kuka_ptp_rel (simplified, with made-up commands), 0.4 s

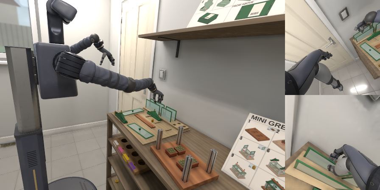R joints 69 1 -61 34 28 -55 43, 781 -69 96, 8 0 -100, 99 -9 8, 14, tips 15 32 125, 24 61 126, 6 61 125, -10 40 67, -21 39 60. L joints 103 67 -69 125 82 -94 56, 456 259 388, 0 0 -100, -100 0 0, 96, tips 15 12 123, 21 -106 124, 4 -106 125, -13 -107 122, -28 -104 102. Torso joints 774. Base. Camera -79 -930 484, 60 75 -26, 79 -61 8

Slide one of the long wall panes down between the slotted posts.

R: PTP_REL {A1 -0.08, A2 0.04, A3 0.01, A4 -0.06, A5 0.00, A6 0.13, A7 -0.04}
R: GRIP(7.7)
R: SET_thumb({thumb_x -0.1, thumb_y 6.9, thumb_z 0.1})
R: SET_index({index_x -0.1, index_y -6.2, index_z -0.1})
R: SET_middle({middle_x 0.2, middle_y -5.4, middle_z -0.1})
L: PTP_REL {A1 0.00, A2 -0.05, A3 -0.01, A4 -0.04, A5 -0.01, A6 -0.01, A7 0.01}
